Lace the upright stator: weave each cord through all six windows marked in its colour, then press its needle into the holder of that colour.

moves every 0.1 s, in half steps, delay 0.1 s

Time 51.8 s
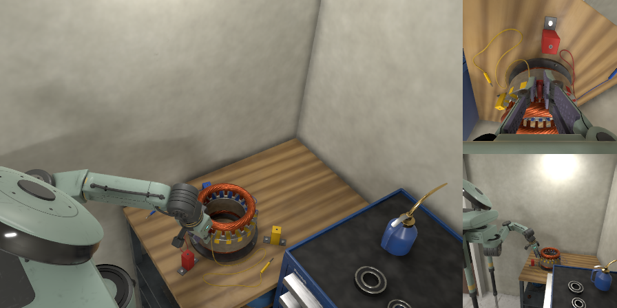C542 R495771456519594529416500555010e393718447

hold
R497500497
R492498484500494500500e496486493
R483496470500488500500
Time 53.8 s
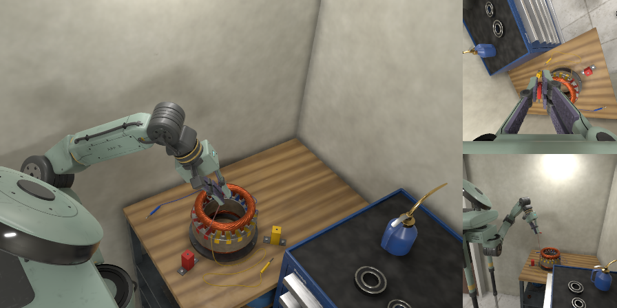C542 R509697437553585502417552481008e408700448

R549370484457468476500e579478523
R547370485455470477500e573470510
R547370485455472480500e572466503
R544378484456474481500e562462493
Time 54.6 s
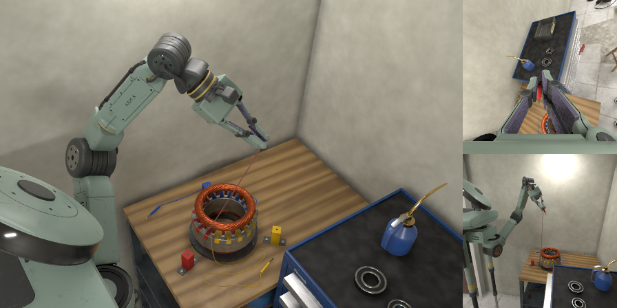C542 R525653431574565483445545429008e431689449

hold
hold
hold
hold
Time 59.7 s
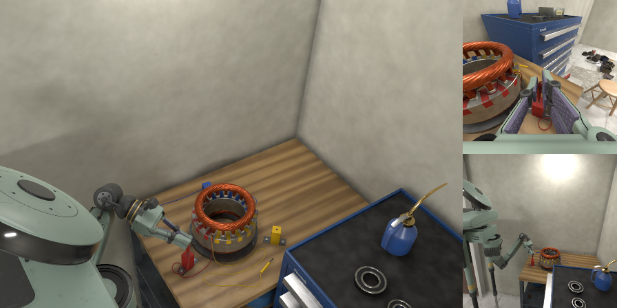C542 R482767450589534469468496405008e405813413

R500526500e504512479
R498522501e495506484
R498516501e494502489
hold
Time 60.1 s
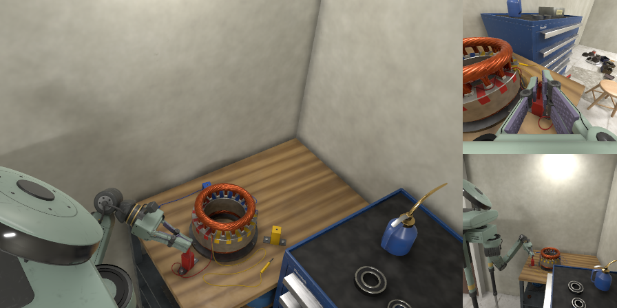C542 R482770450590532469468497405008e405815410

hold
hold
R502506499
R502498499
hold
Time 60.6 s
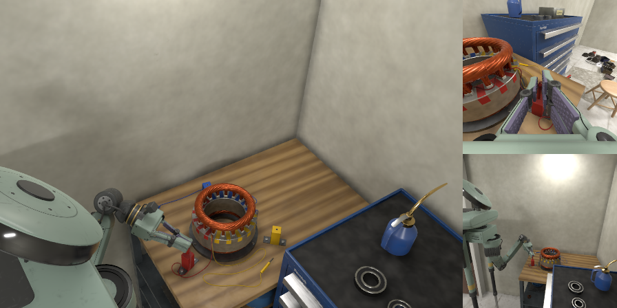C542 R482769450589533469468496405008e405815410

R500498500
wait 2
R500500500
R500502500500500500518
hold
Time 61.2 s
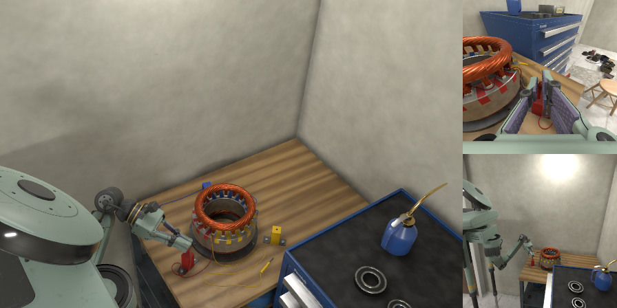C542 R483769450589534469468496405008e404814411

hold
R500502500
hold
hold
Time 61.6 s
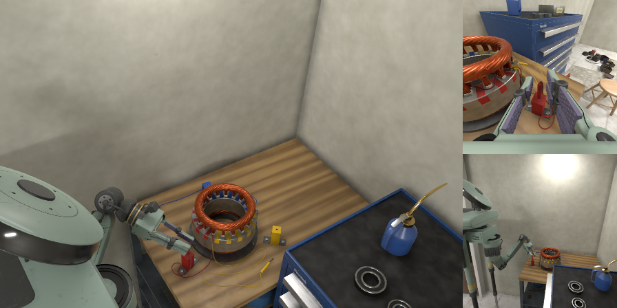C542 R483770450589534469468496405026e405814411

R494500502500500500504
R470496511
R443494526507502502500e455470506
R437498552536512509500e422430531
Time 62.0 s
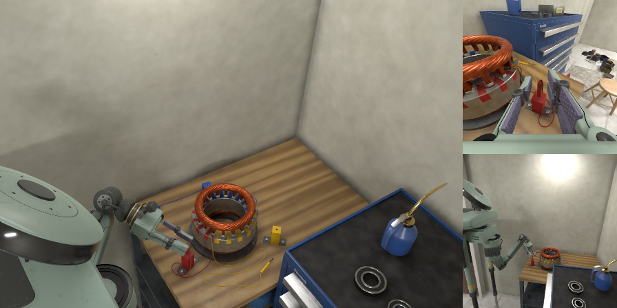C542 R479769451589534469468496405030e401812411

R446506573564526518500e401388553
R462506580579538523500e415370570
R472502580581546527500e428352570
R479500579578554529500e445344566
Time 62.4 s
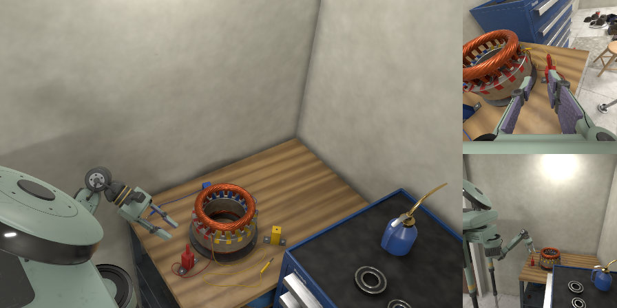C542 R468770466576559472447531421030e383786424

R478500580574558530500e470352561
R479502582568566532500e490358557
R479502585565572535500e501352551
R479504582557576538500e518360547
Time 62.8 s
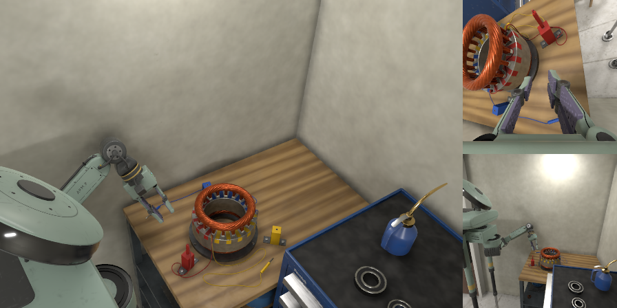C542 R463770483548585481414543474030e379754436

R479510582551580541500
R481530581540580542500e541412541
R482556579531576541500e541430534
R484568560521554532500e533464525
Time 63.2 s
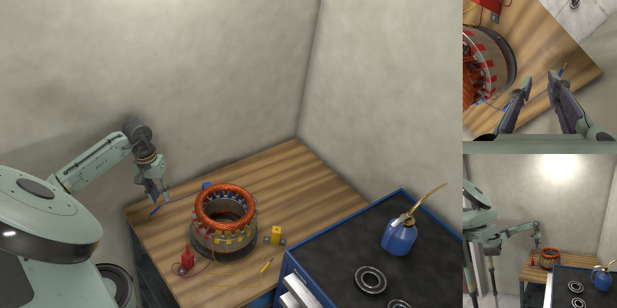C542 R459774500514599494408515537030e387735445

R492568538512534521500
R496544517508516509500
R499518506
R500504500
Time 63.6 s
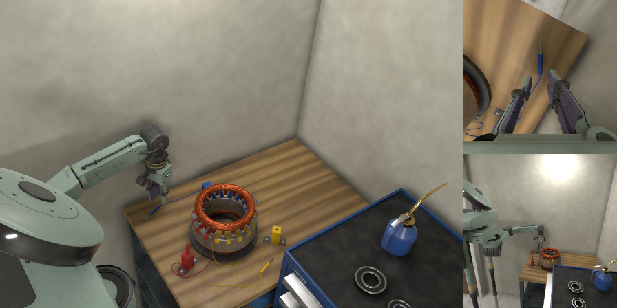C542 R456785507500600500418500557030e390736447

hold
hold
hold
R502522499500500500494
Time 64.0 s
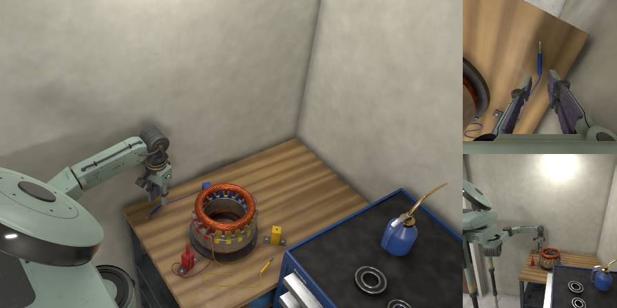C542 R457785507500600500418500557030e389736447

R503542500
R501542502
R500528500498500501475
R500514500
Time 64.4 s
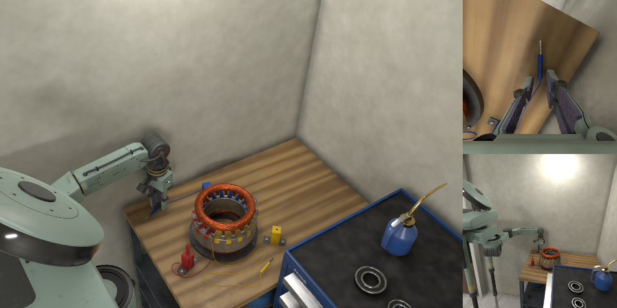C542 R457792507500600500418500557023e389739447

R500506500500500500500
hold
hold
hold
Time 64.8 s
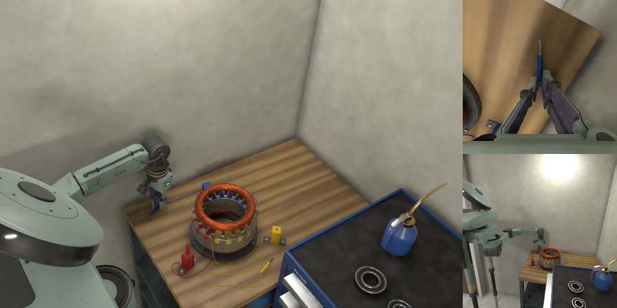C542 R457793507500600500418500557008e389740447

R500498500
R503476500e501482502
R511446507500502500500e511468507
R539422525500506500500e544454529
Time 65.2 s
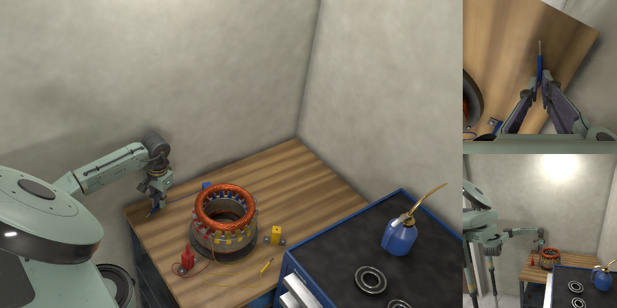C542 R458787507500600500418500558008e390737448

R568420542500510500500e572458544
R591420555500514500500e597454552
R598434557501516502500e611460551
R610448555503518500500e619468545
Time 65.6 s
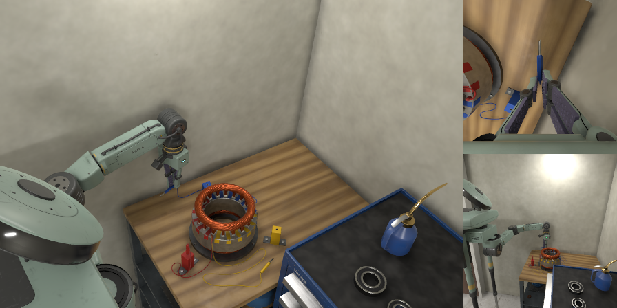C542 R475772518500600499424501565008e410728458

R617466549502520499500e627478538
R624482538502522499500e631486530
R628492527503522500500e633490520
R633498510503522500500e626498508
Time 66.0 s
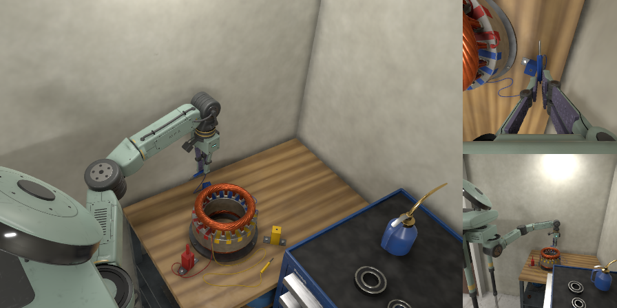C542 R497767526500600499433501575008e430725464

R631500493503522500500e618498499
R628502473503522500500e602496492
R623502454502524499500
R616502433502524499500
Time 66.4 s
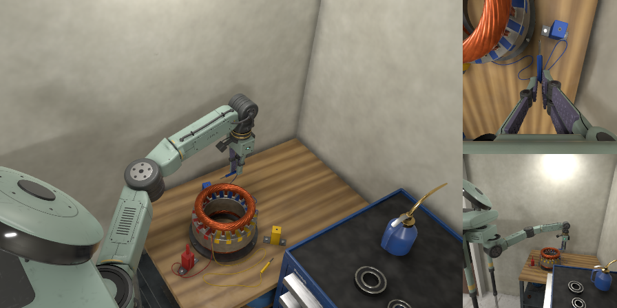C542 R527766522500600500448500586008e460724464

R606502418502524499500
R589502404500524500500e533500493
R574504395499524498500e517498496
R544510412499518498500
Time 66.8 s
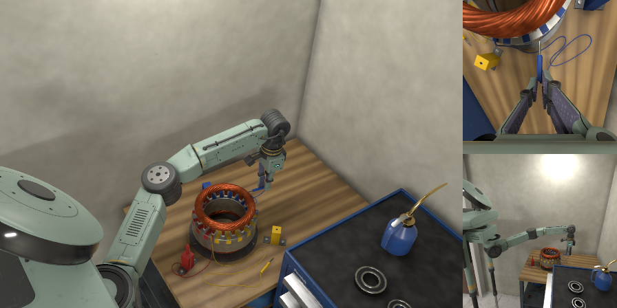C542 R545767505499600500462499592008e467724463

R522514433499514498500
R506510467
hold
hold
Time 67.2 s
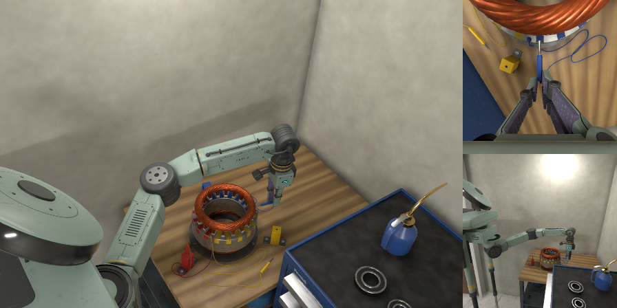C542 R550769494500600500470500595008e466725463

hold
hold
hold
hold
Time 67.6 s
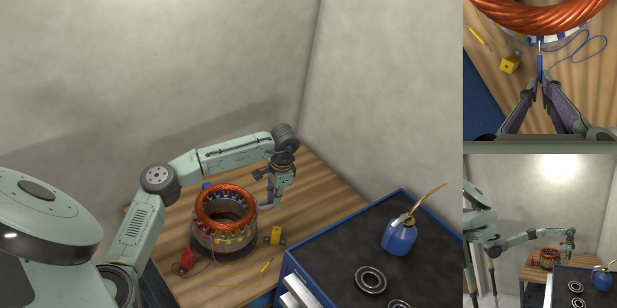C542 R550769494500600500469500595008e466726463

hold
hold
hold
hold
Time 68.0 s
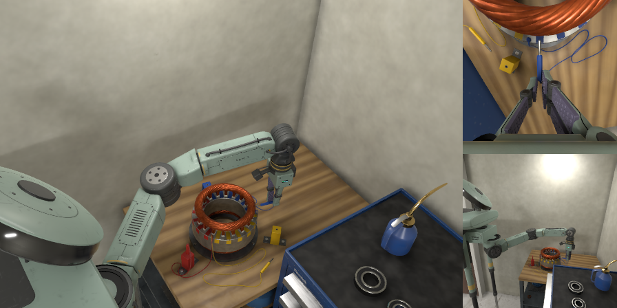C542 R549769494500600500469500595008e466726463

R470500488
R442500480498502501500
R436500482e432498512
R455500486
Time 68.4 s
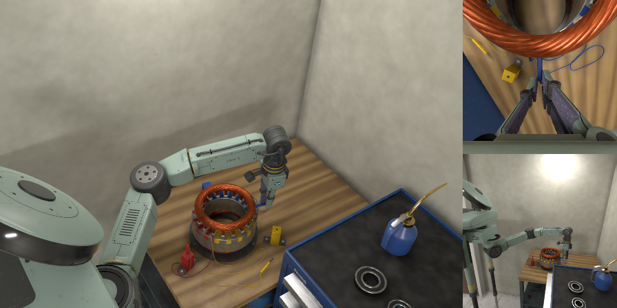C542 R541769491500600500470500595008e456726465

R475502492
R490502498501500502510
R497500500500500500506
R500500500500500500500
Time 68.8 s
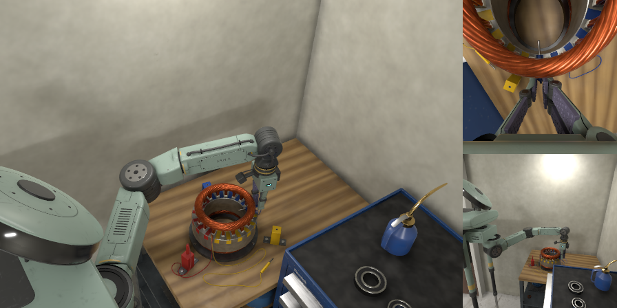C542 R538769490500600500470500595015e452726465

R500500500
R500496500
R503472500
R504446502
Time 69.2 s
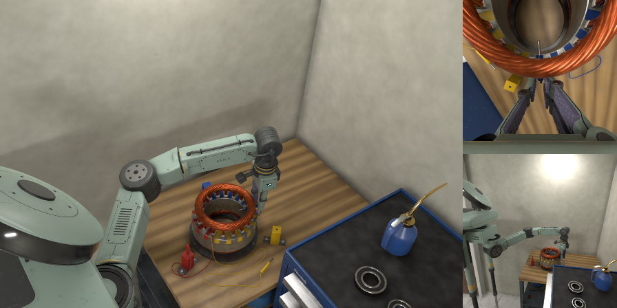C542 R537768490500600500470500595014e452726465

R499434498500500497500
R486438496501500494503e482468494
R456458487502498493500e445478499
R431478479504498492500e409478497
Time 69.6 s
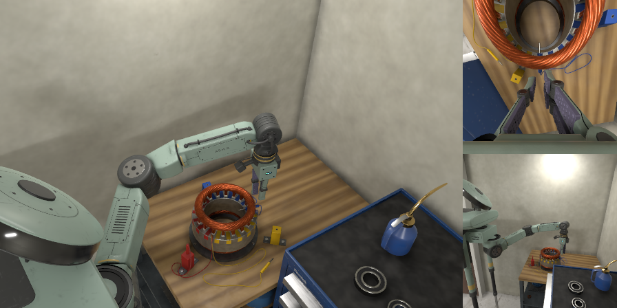C542 R534755489503600501470500595017e449719464

R417500475504498492500e390484492
R420520475501500492500e393498489
R449556485499500493500e425528497
R482580494499500496500e461542503
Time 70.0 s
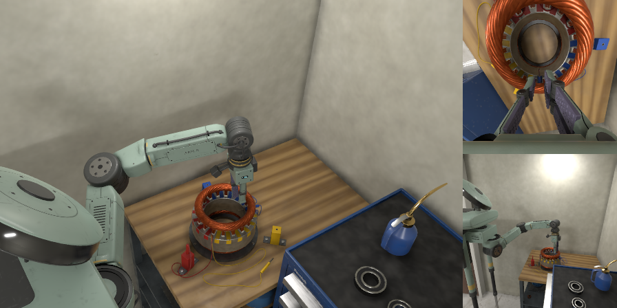C542 R519759484509600503469500595017e428719463

R502564499
hold
hold
hold
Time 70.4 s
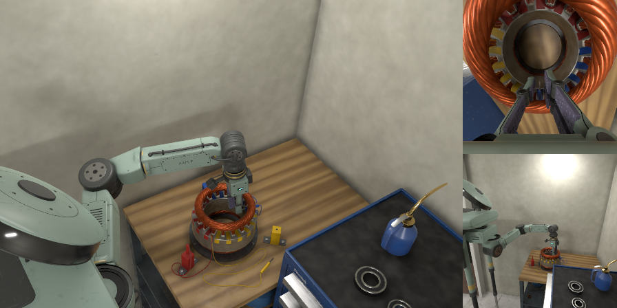C542 R519767484510599503469500595017e427723463

R503512500500496500500
R504522499500494500483
R503518500
R500508500500498500500
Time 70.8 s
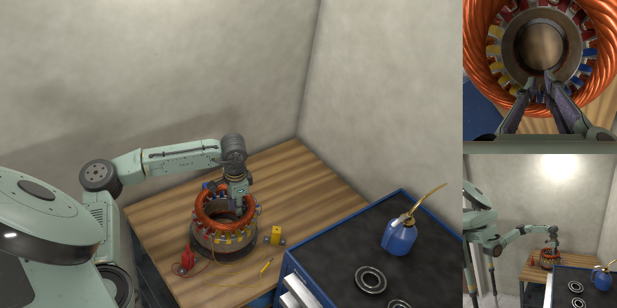C542 R520770484509599503467500594011e427725463

R500502500
hold
hold
R497500500
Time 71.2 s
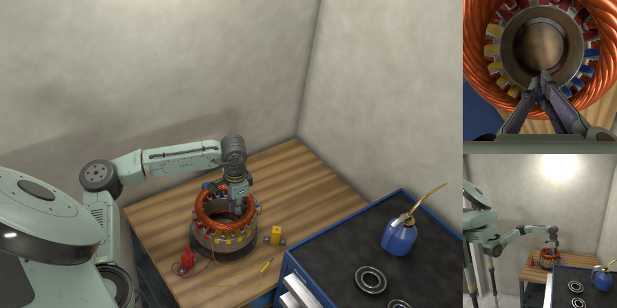C542 R520770484510599503466500594003e427725464

R481498495
R464496491
R453494487
R449498485500498500500e449498485
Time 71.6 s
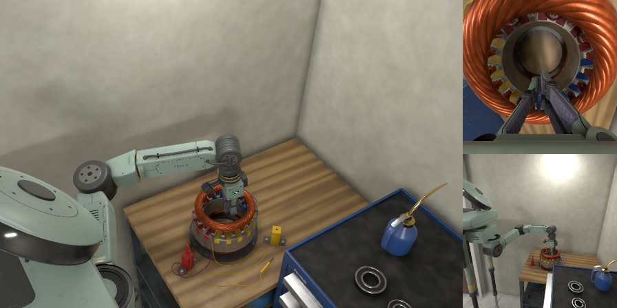C542 R514769482510599504466500594003e421725462

R457500486500490500500e457496486
R469500487500480500500e470494488
R483500488498472501500e484492493
R494500492498466501500e493488495
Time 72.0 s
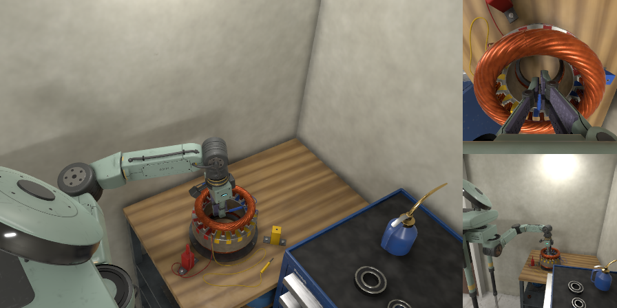C542 R507769480510599505457500590003e414725460

R500500497500464500500e503486497
R504500499500468500500
R504500499500480500500
R503500500500492500500
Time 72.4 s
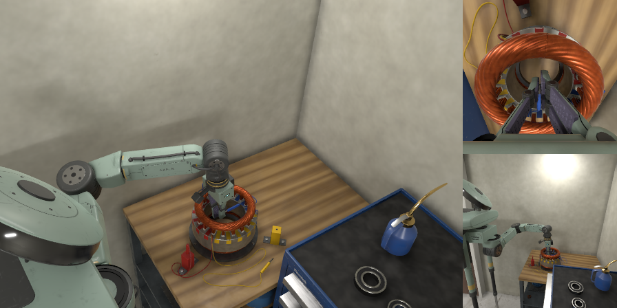C542 R507769479508599507437500577003e414722459

hold
hold
hold
R528500521
R553500539
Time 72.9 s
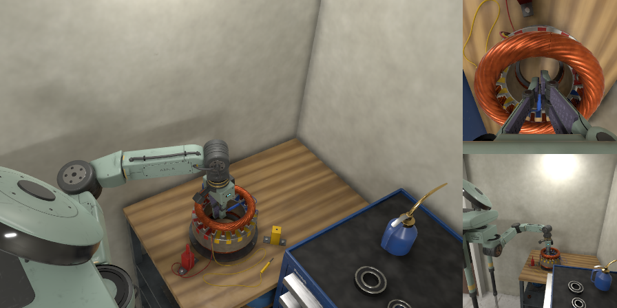C542 R509769480508599507436500577003e416722460

R557504541e561498517
R542502533e542496510
R524500519
R509500508502500499510
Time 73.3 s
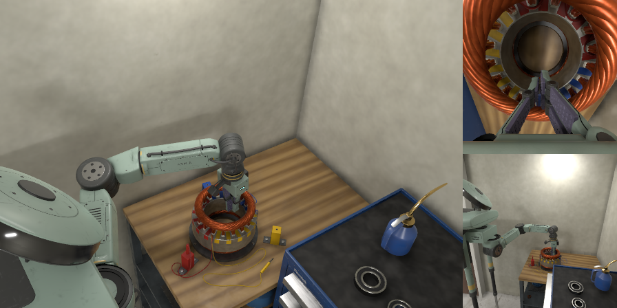C542 R518769487508600506436500577003e426722463

R501502502502500499507
R500500500
hold
R500494500
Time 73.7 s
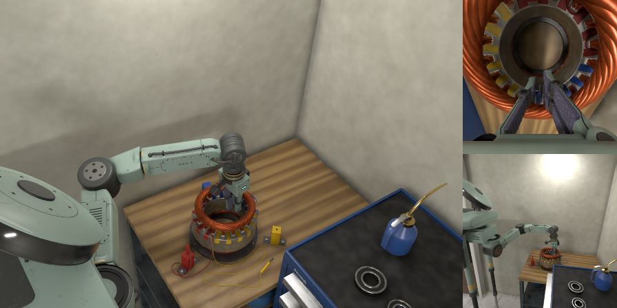C542 R518770487508599507436500577013e426722463

R496468498
R495442497
R501432502497500503500e519462495
R515438511495502507509
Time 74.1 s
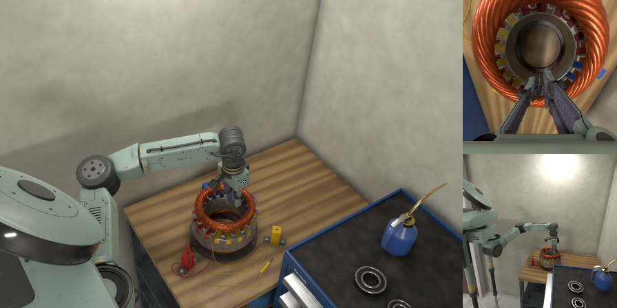C542 R518760487508600506436500577013e427718462

R540456530493502511500
R560480544492502512500
R569502552492502512500
R563520549492502512500e608508497
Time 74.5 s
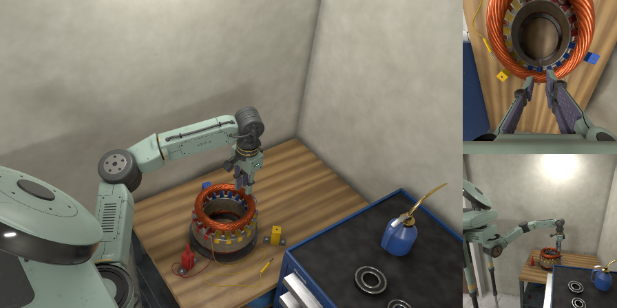C542 R528754495500600500437500578022e447715463

R540554530492502509500e570522500
R515580511495502507500e526536507
R500564503
R500524500
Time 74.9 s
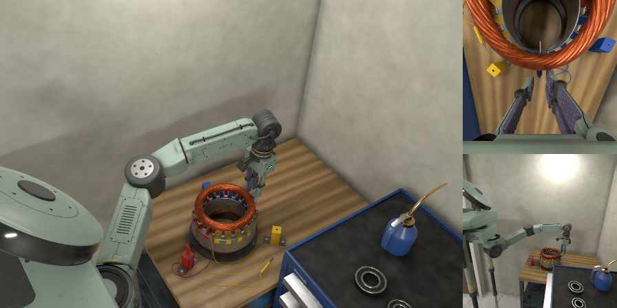C542 R533766499494600495438501579022e456720464

hold
hold
R499512498
R497520497500498500478
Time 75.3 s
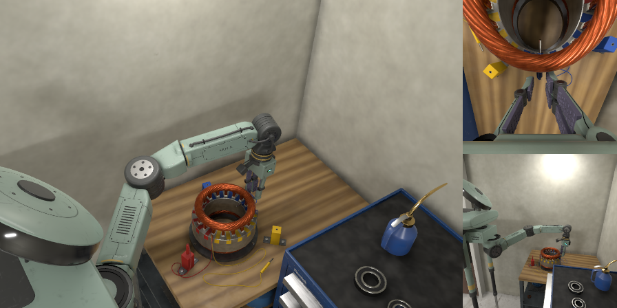C542 R534767499495600496438500579022e456720464

R496518498
hold
R500502500
hold
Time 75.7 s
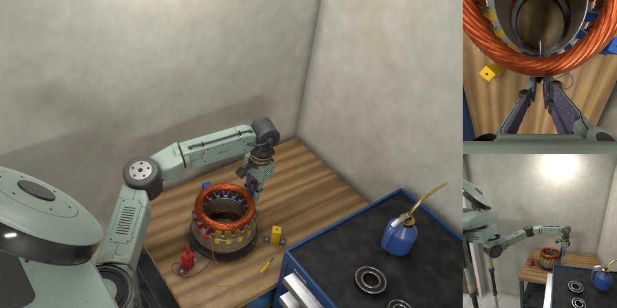C542 R533769499495600496438500578009e455722464

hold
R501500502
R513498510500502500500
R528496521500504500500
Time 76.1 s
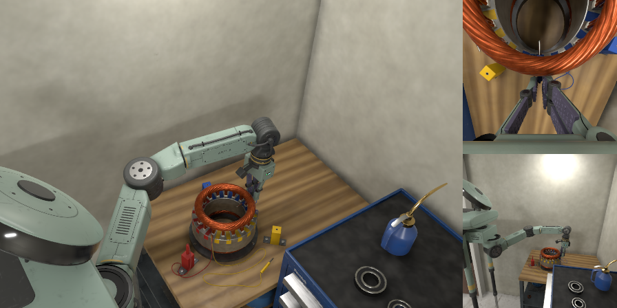C542 R534769500495600495438500578008e456722464

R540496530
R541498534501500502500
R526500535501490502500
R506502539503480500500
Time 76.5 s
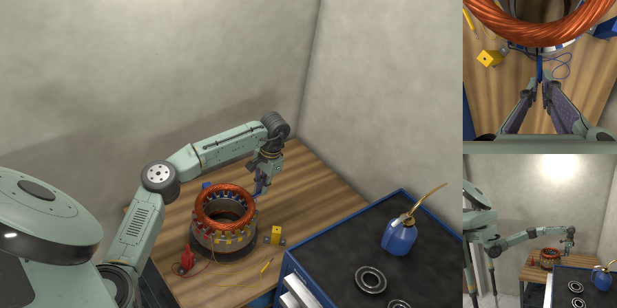C542 R541769506494600495437500578009e470723462

R481500544502470499500
R469498541502466499500e491494502
R461500534500464500500
R462500526500468500500
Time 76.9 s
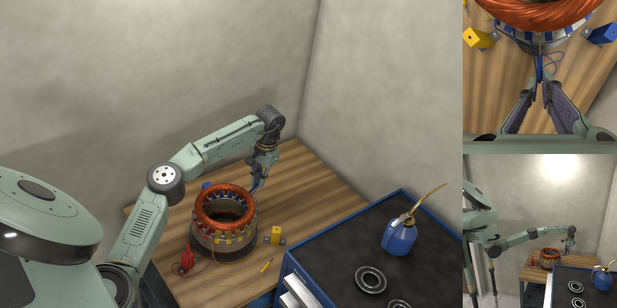C542 R536769515496600494421500561009e469723462

R473500514500480500500
hold
hold
hold
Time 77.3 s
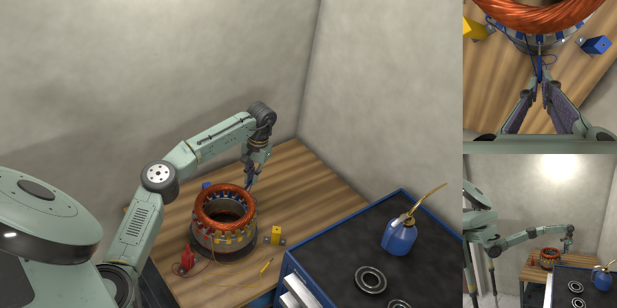C542 R532769516496600494416500554008e466723463

R497500497
R484500474500502500500
R469500450500504500500
R464500447e421492511
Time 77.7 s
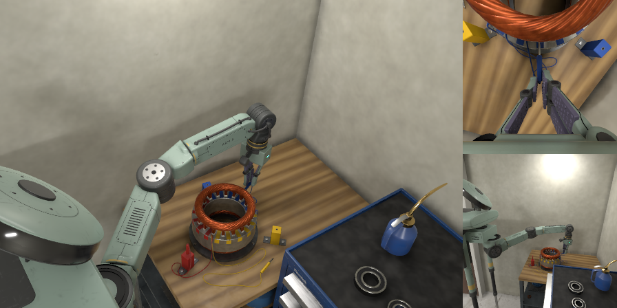C542 R530769511496600495416499555008e458723464

R473502458
R485502476498500501500
R495502491498500501510
R499502498500500500506
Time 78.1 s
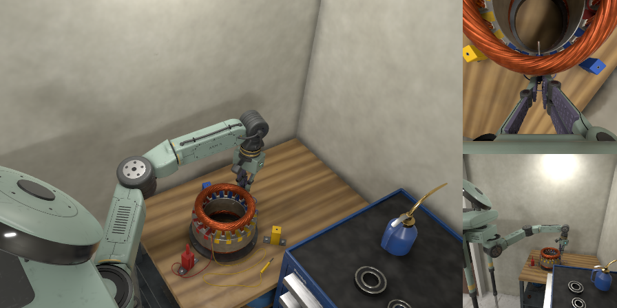C542 R526769506496600495417499555008e451722465

hold
R500500500
R501494502
R503470503
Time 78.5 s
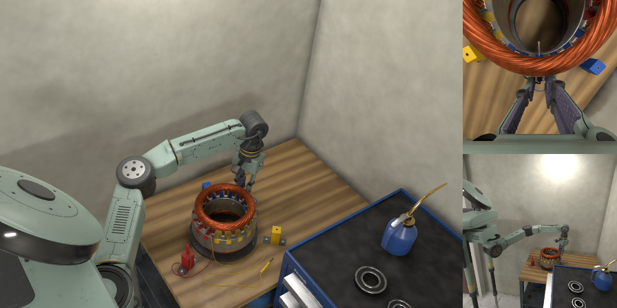C542 R526769506496600495417499555018e450722465

R504444505
R499432498503500497500
R490436488509498495503e475464492
R474458462511498494500e437466492
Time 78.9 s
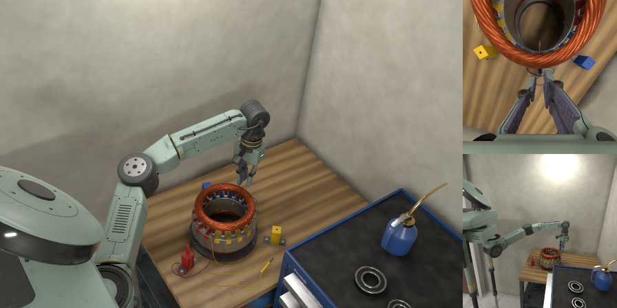C542 R526758506497600496417500555014e452718464

R461480439511498494500
R453502427511498491500
R456520430511498491500
R470554454508498494500e431520495
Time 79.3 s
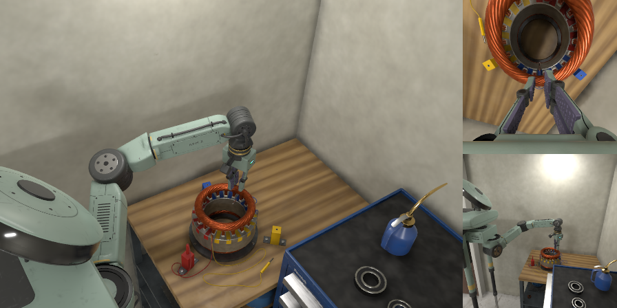C542 R517756491503600507416499554017e430714461

R489578483505498496500e463532502
R500562500e487528506
R501526502499500498500e497512503
R500502500
